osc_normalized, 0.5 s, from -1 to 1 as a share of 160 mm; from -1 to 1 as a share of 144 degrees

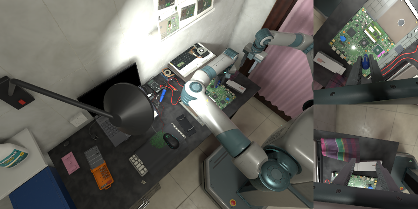R 497 -347 148, 0 0 -100, -100 1 0, 60. L 546 -134 116, 0 1 -100, 60 80 1, 19. Base. Camera 252 577 1131, 39 -27 -88, -65 -76 -5

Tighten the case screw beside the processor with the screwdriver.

[0.000, 0.000, 0.000, 0.000, 0.000, 0.000, 0.06, 0.001, 0.003, 0.001, -0.001, 0.003, -0.076, 1.00, 0.000, 0.000, 0.000]
